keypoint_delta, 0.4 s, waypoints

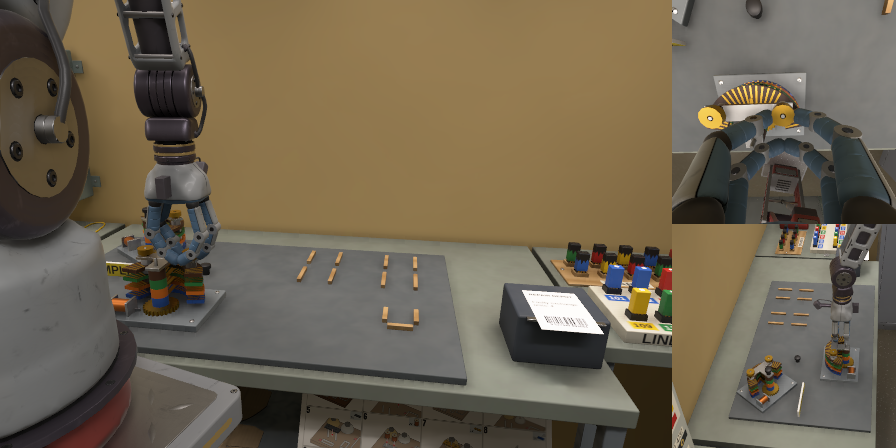R -242 274 687, -1 100 -1, 99 0 -15, 19, tips 18 -18 147, 18 17 147, -18 5 143, -18 -6 143. Base. Camera 388, 0 31 95, 100 -1 0

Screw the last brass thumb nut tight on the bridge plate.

R497500502518500501485500500t501529485i499462478m500475484r500525484 B500500500
